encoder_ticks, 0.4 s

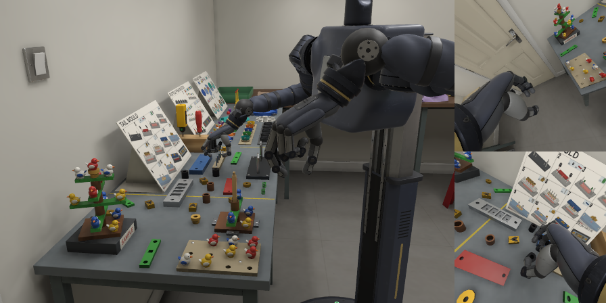R joints -49 47 28 124 40 -44 42, 345 -424 884, 12 25 -96, 91 -40 1, 23, tips 17 20 107, 16 74 108, 6 44 74, -10 40 66, -21 39 59. L joints 95 96 -83 127 88 -64 15, 419 370 1131, 0 0 -100, -96 29 0, 28, tips 14 -25 125, 23 -68 125, 6 -68 125, -10 -40 66, -21 -39 60. Torso joints 771. Base. Camera 717 947 1374, -28 -91 -31, -95 30 -3
1488,2578,2369,3461,2508,1546,2531,23,17,20,107,16,74,108,6,44,74,-10,40,66,-21,39,59,3130,3144,1100,3490,3045,1321,2222,28,14,-25,125,23,-68,125,6,-68,125,-10,-40,66,-21,-39,60,771,0,0,2048

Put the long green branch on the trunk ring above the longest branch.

1408,2478,2529,3343,2813,1595,2182,20,16,22,107,17,71,108,6,43,74,-10,40,66,-21,39,59,3129,3144,1099,3491,3043,1322,2223,28,15,-25,125,24,-68,126,6,-67,125,-10,-40,66,-22,-39,59,772,0,0,2048
